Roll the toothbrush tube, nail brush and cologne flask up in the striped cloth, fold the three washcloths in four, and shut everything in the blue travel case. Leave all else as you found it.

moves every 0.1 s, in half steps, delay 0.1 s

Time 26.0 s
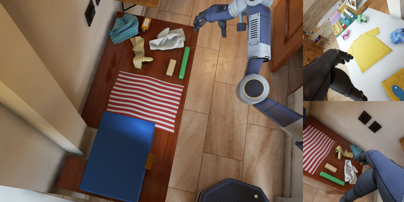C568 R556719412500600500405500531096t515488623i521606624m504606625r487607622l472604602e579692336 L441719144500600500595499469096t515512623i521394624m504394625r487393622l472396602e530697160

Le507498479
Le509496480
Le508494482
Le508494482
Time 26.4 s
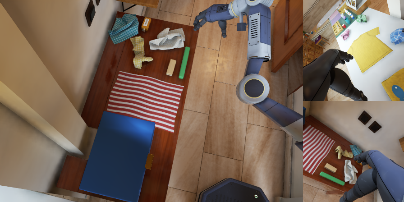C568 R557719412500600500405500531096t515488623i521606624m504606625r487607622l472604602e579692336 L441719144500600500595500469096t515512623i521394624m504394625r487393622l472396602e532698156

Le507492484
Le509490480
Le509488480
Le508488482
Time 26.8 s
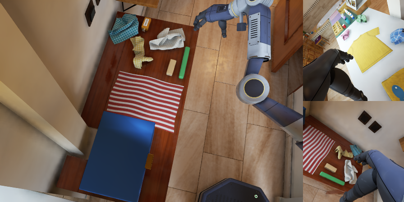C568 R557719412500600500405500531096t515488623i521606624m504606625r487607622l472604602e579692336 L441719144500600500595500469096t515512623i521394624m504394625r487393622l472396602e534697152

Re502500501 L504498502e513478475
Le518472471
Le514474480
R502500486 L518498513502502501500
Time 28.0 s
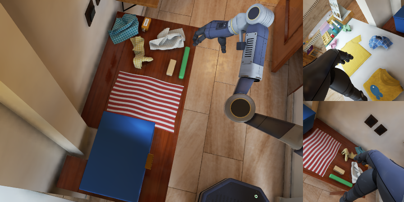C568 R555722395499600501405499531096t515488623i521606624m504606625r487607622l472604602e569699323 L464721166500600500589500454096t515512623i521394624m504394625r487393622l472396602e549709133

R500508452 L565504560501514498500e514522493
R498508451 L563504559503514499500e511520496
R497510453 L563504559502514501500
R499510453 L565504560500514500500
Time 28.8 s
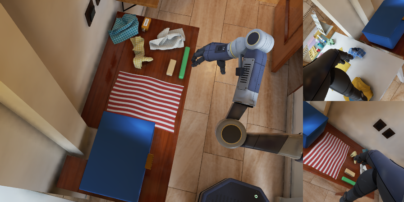C568 R554726374500600500405500531096t515488623i521606624m504606625r487607622l472604602e562705304 L492724193500600500578500438096t515512623i521394624m504394625r487393622l472396602e554718131

R498508451e489486442 L565504560501514498500
R500510452e493486448 L563504559501514498500
R499510453e496496452 L562504561500512500500
R499508453e497508448 L564504562500512500500
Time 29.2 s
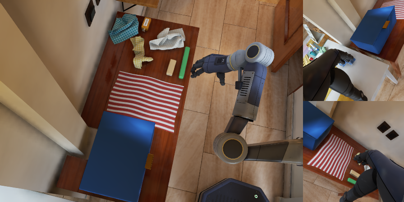C568 R553729363500600500405500531096t515488623i521606624m504606625r487607622l472604602e559702292 L506725206500600500571500430096t515512623i521394624m504394625r487393622l472396602e553720132

R499506453e500508452 L565504560500514500500
R499508453e502492448 L565506560501514498500
R499510453e503484444 L565504560501512498500
R499506458e505494454 L556502552500510500500
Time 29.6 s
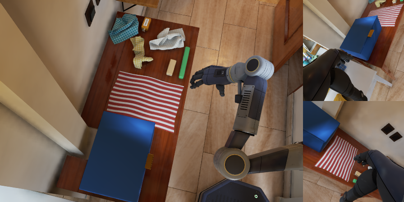C568 R552730352500600500405500531096t515488623i521606624m504606625r487607622l472604602e559702280 L520726220500600500564500423096t515512623i521394624m504394625r487393622l472396602e549721137

R502504477e504504477 L531502529500506500500
L509500509
hold
hold
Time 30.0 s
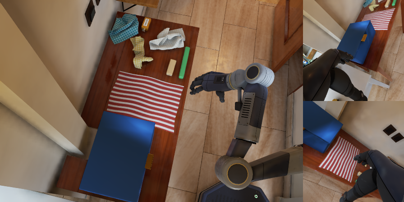C568 R552731348500600500405500531096t515488623i521606624m504606625r487607622l472604602e559701274 L525727225500600500561500421096t515512623i521394624m504394625r487393622l472396602e545720140

R502500501
hold
L504498500
hold
L504498502
hold
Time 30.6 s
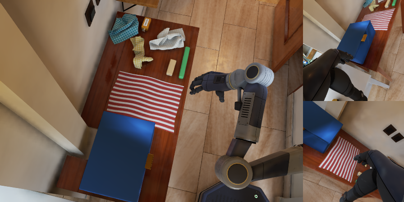C568 R552731348500600500405500531096t515488623i521606624m504606625r487607622l472604602e559701274 L525727225500600500561500421096t515512623i521394624m504394625r487393622l472396602e545720140

hold
hold
B501498500
B503492501
R504500502 B507484502
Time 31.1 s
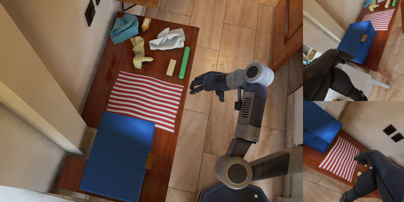C568 R552731348500600500405500531096t515488623i521606624m504606625r487607622l472604602e559701274 L525726225500600500561500421096t515512623i521394624m504394625r487393622l472396602e545719141

B510476503
L502498510 B512469503
B515462503
B518456504
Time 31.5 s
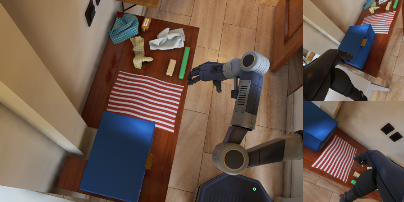C568 R550732360500600500405500530096t515488623i521606624m504606625r487607622l472604602e558702285 L524726237500600500561500421096t515512623i521394624m504394625r487393622l472396602e545719151

B520452505
B521448506
B523443506
B524440506
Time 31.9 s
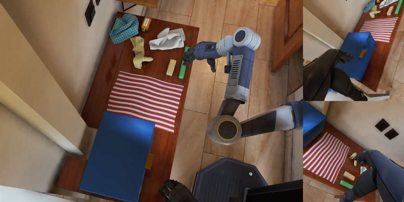C568 R546731383500600500404500528096t515488623i521606624m504606625r487607622l472604602e556702306 L522726259500600500563500422096t515512623i521394624m504394625r487393622l472396602e544719172

B525438506
B526437506
B526436507
B526437507
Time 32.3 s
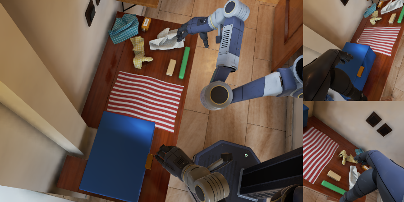C568 R540732411500600500404500526096t515488623i521606624m504606625r487607622l472604602e552701334 L520726288500600500564500423096t515512623i521394624m504394625r487393622l472396602e543719200

B525439506
B524441506
R503498499 B523444506
B521448505
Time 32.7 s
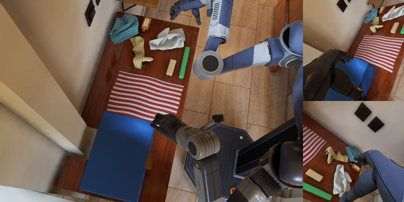C568 R534732439500600500403500524096t515488623i521606624m504606625r487607622l472604602e547701362 L516726315500600500566500425096t515512623i521394624m504394625r487393622l472396602e541719228

B519453504
B517458504
B515464504
B512471503
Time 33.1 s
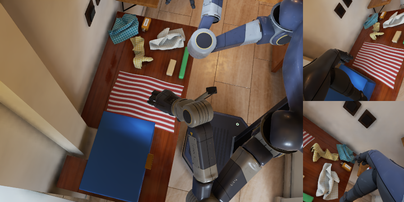C568 R530732460500600500403500523096t515488623i521606624m504606625r487607622l472604602e543701384 L513726335500600500567500426096t515512623i521394624m504394625r487393622l472396602e540719250

B509478503
B506485502
B503492501
hold
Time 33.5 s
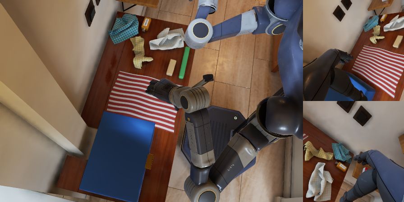C568 R527732469500600500403500522096t515488623i521606624m504606625r487607622l472604602e541701395 L512726344500600500567499426096t515512623i521394624m504394625r487393622l472396602e539719260

hold
hold
hold
hold
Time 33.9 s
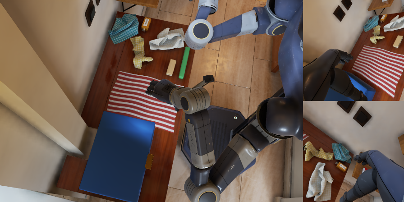C568 R527731468500600500403500522096t515488623i521606624m504606625r487607622l472604602e541701395 L512726343500600500567500426096t515512623i521394624m504394625r487393622l472396602e539719261

hold
hold
hold
R500502500t500501500i500499500m500499500r500499500 L504500495501498503500t500499500i500501500m500501500r500501500
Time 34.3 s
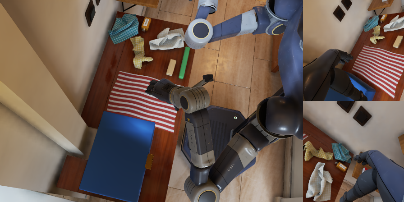C568 R527732468500600500403500522096t515488623i521606624m504606625r487607622l472604602e541701395 L512726344500600500567500426096t515512623i521394624m504394625r487393622l472396602e539719261

R483524508t500509501i500491501m500491500r500491500l500493504 L507508470507492510500t500491501i500509501m500509500r500509500l500507504
R467546516500502500500t500511501i500487501m500488500r500488500l500491505 L512514444514486517500t500489501i500513501m500512500r500512500l500509505
R460554519t500515501i500486501m500488500r500488500l501491504 L515518434517484521500t500485501i500514501m500512500r500512500l501509504
R460554519t500513500i500488500m500488500r500488500l501490504 L515518432517484521500t500487500i500512500m500512500r500512500l501510504
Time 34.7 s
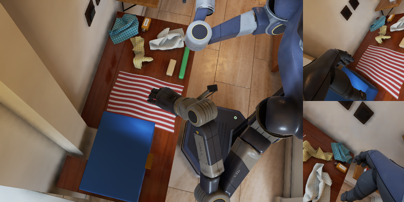C568 R522738471500600500403500523083t515497624i521594625m504597625r488597622l472597606e541705396 L513729335491599507572511432083t515503624i521405625m504404625r488403622l472403606e548727256

R460556519500502500500t500504500i500499500m500499500r500493500l500495502e501522507 L515518434517482521500t500488500i500511500m500512500r500512500l500508503e631588498
R460556521t500514500i500493500m500495500r500494500l500494502e501520507 L516518437514482522500t500494500i500510500m500512500r500512500l500510502
R458556520501502503500t500502500i500500499m500499500e502524510 L516518437514482522500t500495500i500505500m500505500r500505500l500506500
R460554519t500513500i500493500m500495500l500498500e502524514 L516518437515484520500t500496500i500503500m500504500r500504500
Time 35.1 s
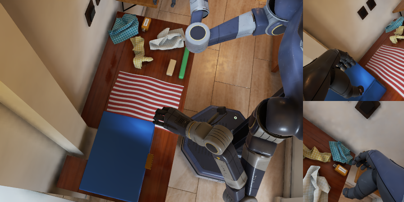C568 R512751475501600500403501524062t515510625i521586626m504590625r488587622l472589609e542710398 L515733321473595517577532445057t515490624i521419626m504418625r488418622l473415610e577747255

R468546518500502500500t500496500i500501500m500497500e501518512 L511516446514486517500t500501500m500501500l500502500
R474538514 L509510456510488516500t500494500i500505500m500503500l500502500e537570631
R475532513502502501500i500502500 L507510459507488514500t500498500i500501500m500501500e497564648
R472536514 L507522461507488514500t500493500i500503500m500502500e484546662
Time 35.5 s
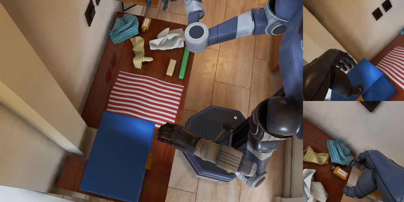C568 R505761478501600499403501525061t515510625i521585626m504586625r488586622l472588609e542714401 L516735310458588523576548457050t515486624i521423626m504420625r488420622l473418609e597766280

R469542515 L507534461507488514500t500501500i500498500m499500500e483526668
R468546516 L508540462506486516500m499500500e484504657
R468550516499502502500 L509542460507486519500m500499500e487490635
R470550513 L508546458506484520500t500501500e491482608
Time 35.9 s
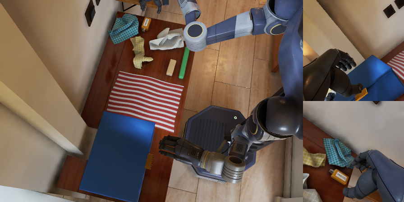C568 R497771482501600500403501526062t515508625i521586625m504586625r488586622l472588609e542718404 L517743301445580523574560468049t515485624i521422626m503421625r488420622l473418609e594772317

R479548508502502501500 L505548454506482520500e499480581
R487548505 L505548454506484520500e506482553
R490546502 L506546452506484520500e510484535
R493538501 L506538459505486518500e512490523
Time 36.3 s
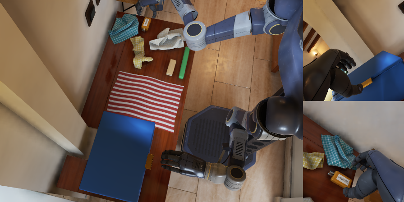C568 R493783484500600500404500527063t515508625i521586625m504586625r488586622l472588609e543722408 L517753291430569519566573481050t515486624i521421626m504420625r488420622l473418609e593768336

R497520501 L503520479503492508500e507496510
L502504495e503500503
L503498499500500500500e502500501
Le502500501
hold
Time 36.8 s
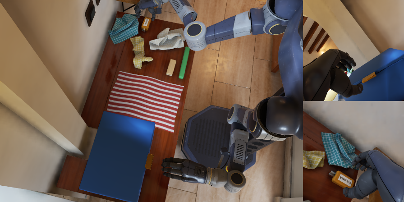C568 R492787484500600500404500527063t515508625i521586625m504586625r488586622l472588609e544724410 L517757287425564517562577486050t515486624i521421626m504420625r488420622l473418609e595767339

hold
hold
hold
R503496499
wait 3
R500520500
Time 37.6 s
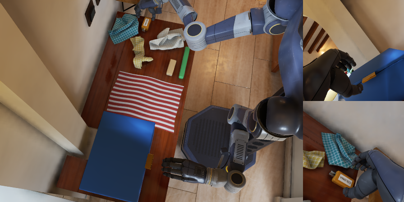C568 R492786484500600500404500527063t515508625i521586625m504586625r488586622l472588609e544724410 L517757287425564517563577486050t515486624i521421626m504420625r488420622l473418609e595767339

R500540500
R503546499
R501544498
R503546499
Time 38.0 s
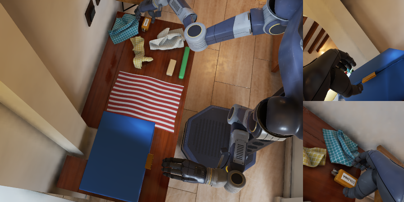C568 R491793484500600500404500527063t515508625i521586625m504586625r488586622l472588609e546728411 L517757287425564517563577486050t515486624i521421626m504420625r488420622l473418609e595767339

R503542499
R502526501
hold
R501498498
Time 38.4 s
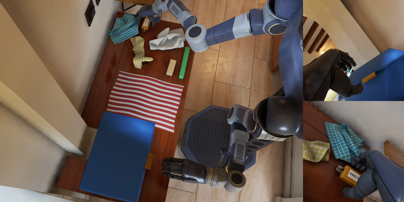C568 R491802484500600500404500527063t515508625i521586625m504586625r488586622l472588609e548732413 L517757287425564517563577486050t515486624i521421626m504420625r488420622l473418609e595767339

hold
hold
hold
Rt500508500i500492500m500492500r500492500l500491500
Rt500511500i500488500m500488500r500488500l500487500
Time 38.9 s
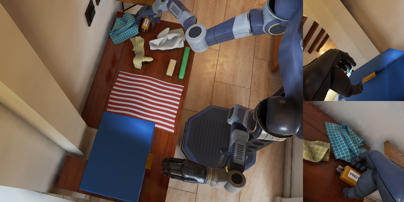C568 R491802484500600500404500527063t515508625i521586625m504586625r488586622l472588609e548732413 L517757287425564517563577486050t515486624i521421626m504420625r488420622l473418609e595767339

Rt500511500i500488500m500488500r500488500l500488500
Rt500510500i500488500m500488500r500488500l500490500
Rt500509500i500494500m500495500r500495500l500494500
Rt500503500i500495500m500495500r500495500l500496500
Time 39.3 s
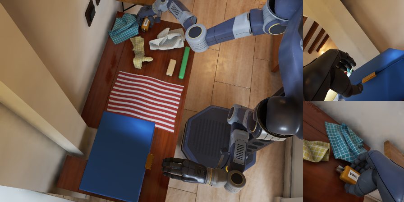C568 R491802484500600500404500527037t515520625i521572626m504572626r488572622l472573609e548732413 L517757287425564517563577486050t515486624i521421626m504420625r488420622l473418609e595767339

Rt500506498i500496499m500499499r500498499l500496500
Rt501513497i500492498m500497499r500497499
Rt501521495i500490497m500496498r500497499
Rt501520495r500498500
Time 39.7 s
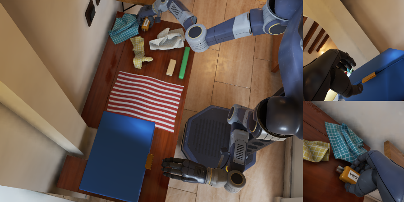C568 R491802484500600500404500527034t515521624i521570626m504570625r487569622l472568609e548732413 L517757287425564517563577486050t515486624i521421626m504420625r488420622l473418609e595767339

Rt501521495i499488497m500493498l500498500
Rr500497499
hold
hold
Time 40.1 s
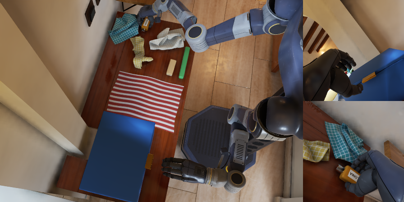C568 R491802484500600500404500527033t516522624i521570625m504569625r487569622l472566609e548732413 L517757287425564517563577486050t515486624i521421626m504420625r488420622l473418609e595767339

R506466496e491482491
R510436492e486470478
R514430480e488474468
R518438471e493480462
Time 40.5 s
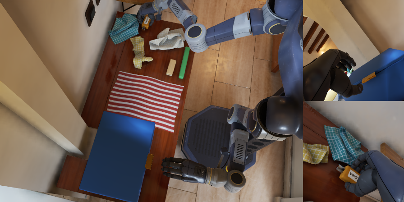C568 R492795484500600500404500527033t516522624i520570625m504569625r487569621l472565609e546728410 L517757287425564517563577486050t515486624i521421626m504420625r488420622l473418609e595767339

R518440466e497480459
R515446463e499482458
R510468445t499521494e506490448
R504492427498498499500e516500437
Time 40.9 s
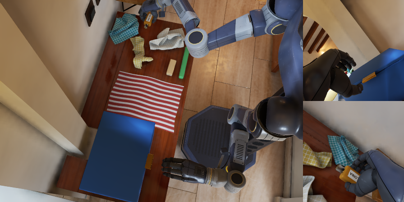C568 R495782476500600500404500527033t516522624i520570625m504569625r487569621l472565609e545724400 L517757287425564517563577486050t515486624i521421626m504420625r488420622l473418609e595767339

R502500418e522504431
R504502418e527504431
R504502418e531502433
R503500420501498498500e532498435
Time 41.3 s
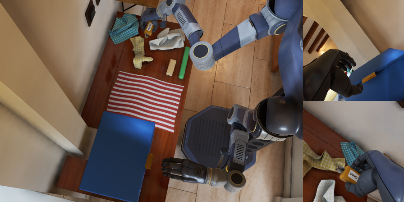C568 R496782459500600500404500526033t515522624i520570625m504569625r487569621l472565609e550725385 L517757287425564517563577486050t515486624i521421626m504420625r488420622l473418609e595767339

R503500420e534496439 L502500501
R501500419e537496442
R501502419500498500500e541496444
R502502418e541492448
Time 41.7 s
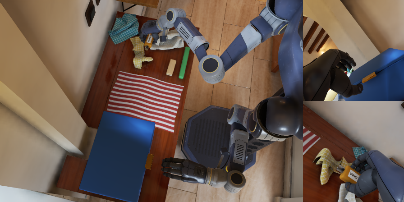C568 R496782441500600500403500526033t515522624i520570625m504569625r487569621l472565609e558724370 L517757287425564517563577486050t515486624i521421626m504420625r488420622l473418609e595767339

R502500418
R503500420
R503500420498498499500
R503500420e542484462
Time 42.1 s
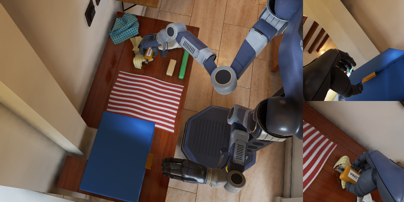C568 R496783423500600500403500525033t515522624i520570625m504569625r487569621l472565609e568723359 L517757287425564517563577486050t515486624i521421626m504420625r488420622l473418609e595767339

R503500420e543482463
R501500419500498500500t499520495e544486467
R501500419e542484471
R503500420e541482473
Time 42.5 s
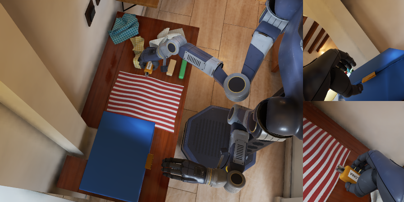C568 R496783404500600500403500524033t515522624i520569625m504569625r487569621l472565609e578720350 L517757287425564517563577486050t515486624i521421626m504420625r488420622l473418609e595767339

R503500420e539484476
R501500419500498500500e535486481
R502500422e530480483
R504504423e518462484
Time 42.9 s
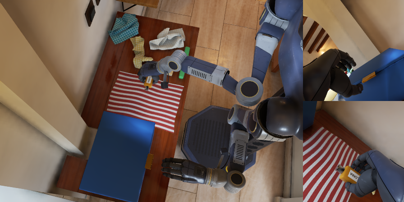C568 R496783386500600500403500523033t515522624i520569625m504569625r487569621l472565609e587716345 L517757287425564517563577486050t515486624i521421626m504420625r488420622l473418609e595767339

R502520428e509464489
R500534436e502478495
R500542443e498494499
R502542448e495504502
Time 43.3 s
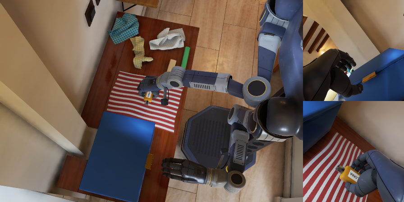C568 R496788370500600500403500523033t515522624i520569625m504569625r487569621l472565609e590710342 L517757286425564517563577486050t515486624i521421626m504420625r488420622l473418609e595767339

R502540470e494506504
R501536492e489510506
R502520501
hold
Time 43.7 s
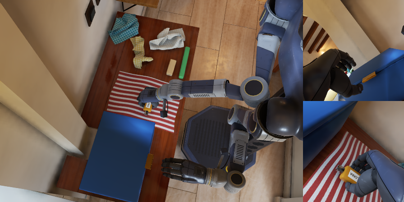C568 R495797363500600500403500523033t515522624i520569625m504569625r487569621l472565609e589711343 L517757286425564517563577486050t515486624i521421626m504420625r488420622l473418609e595767339

R504498502
hold
hold
R501498503
R501500503
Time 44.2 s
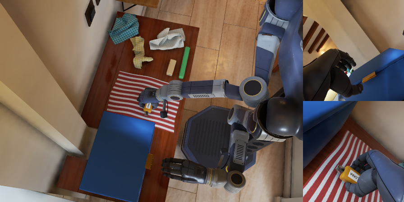C568 R496798362500600500403500523033t515522624i520569625m504569625r487569621l472565609e589712343 L517757286425564517563577486050t515486624i521421626m504420625r488420622l473418609e595767339

R502504501
R502508501
R502510501
R502508501
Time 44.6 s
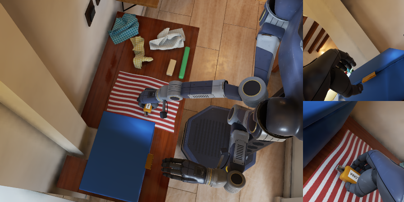C568 R495800363501600500403500523033t515522624i520569625m504569625r487569621l472565609e589713343 L517757287425564517563577486050t515486624i521421626m504420625r488420622l473418609e595767339

R502508501
R504506502
hold
hold
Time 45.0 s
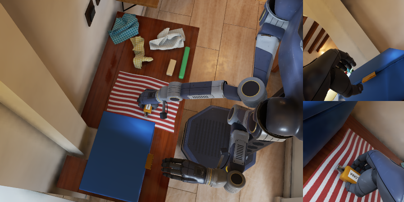C568 R496802362500600500403500523033t515522624i520569625m504569625r487569621l472565609e588714344 L517757287425564517563577486050t515486624i521421626m504420625r488420622l473418609e595767339

R501498503
hold
Rt499510498i500494499m500497499r500499500
Rt500499500i500499500m500499500r500499500
Rt500499500i500502500m500502500r500502500l500502500
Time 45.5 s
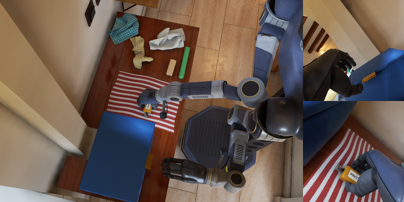C568 R495802363500600500403500523034t515521624i521570625m504569625r487569621l472565609e588714344 L517757287425564517563577486050t515486624i521421626m504420625r488420622l473418609e595767339

Rt500498500i500503500m500503500r500503500l500503500
Rt500498500i500504500m500504500r500505500l500505500
Rt500493500i500508500m500508500r500509500l500512500
Rt500492500i500510500m500510500r500511500l500517500
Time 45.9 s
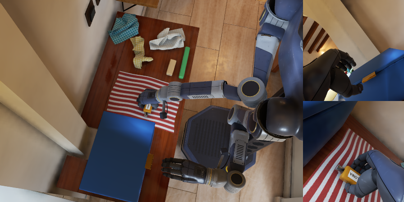C568 R495802363500600500403500523040t515518624i521573626m504573625r487573622l472569609e588714344 L517757287425564517563577486050t515486624i521421626m504420625r488420622l473418609e595767339

Rt500494500
Rl501506500
Rl501501500
hold
hold
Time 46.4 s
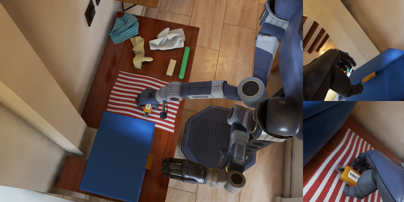C568 R495802363500600500403500523057t515511624i521582626m504582625r487583622l473585609e588714344 L517757287425564517563577486050t515486624i521421626m504420625r488420622l473418609e595767339

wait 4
R503500503
hold
hold
hold
R504478502
R503458503
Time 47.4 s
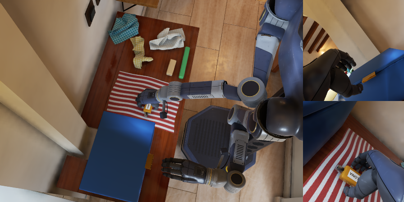C568 R495802363500600500403500523057t515511624i521582626m504582625r487583622l473585609e588714344 L517757287425564517563577486050t515486624i521421626m504420625r488420622l473418609e595767339

R501450503e503464493
R504452506e501462494
R510458522
R516464542
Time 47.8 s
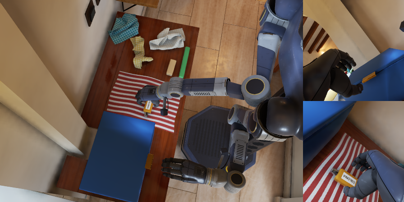C568 R496792364500600500403500523057t515511624i521582626m504582625r487583622l473585609e589707342 L517757286425564517563577486050t515486624i521421626m504420625r488420622l473418609e595767339

R521464551
R521466551
R521466551
R520468548e511506496
